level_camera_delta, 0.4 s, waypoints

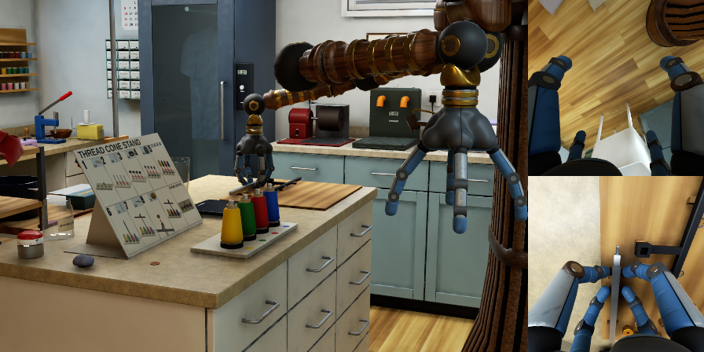R -35 485 2662, 0 100 0, 42 0 -91, 39, tips 0 -30 179, 30 0 179, 0 29 179, -30 0 179. L 335 278 1266, 0 100 0, 18 0 98, 195, tips 0 110 179, 110 0 179, 0 -110 179, -110 0 179. Base. Camera 1376, 0 17 99, 100 0 0

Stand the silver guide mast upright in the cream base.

R500500500500499500489t500507500i494500500m500495500r506500500 L500501499500500500500 B500500500
